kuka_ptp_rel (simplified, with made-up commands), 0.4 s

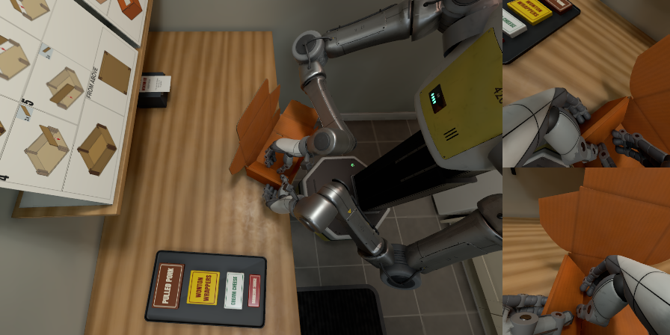R joints 56 23 -83 117 22 -109 152, 537 32 56, 20 31 -93, 70 -71 -9, 23, tips 15 31 134, 25 71 136, 6 71 135, -11 71 131. L joints 14 23 -24 123 37 -90 105, 540 92 60, -6 -84 -54, -63 -39 68, 47, tips 14 -20 134, 24 -82 136, 7 -83 136, -12 -83 131. Torso joints 786. Base. Camera 654 307 814, -4 -34 -94, -100 5 3

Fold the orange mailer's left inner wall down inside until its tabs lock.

R: PTP_REL {A1 -0.27, A2 -0.99, A3 -0.52, A4 -2.20, A5 -0.63, A6 1.27, A7 -0.16}
R: GRIP(23.6)
L: PTP_REL {A1 8.00, A2 2.57, A3 2.25, A4 -7.14, A5 16.63, A6 -6.68, A7 -7.36}
L: GRIP(48.3)
L: SET_thumb({thumb_x 0.0, thumb_y 1.6, thumb_z 0.1})
L: SET_index({index_x 0.0, index_y -1.1, index_z 0.0})
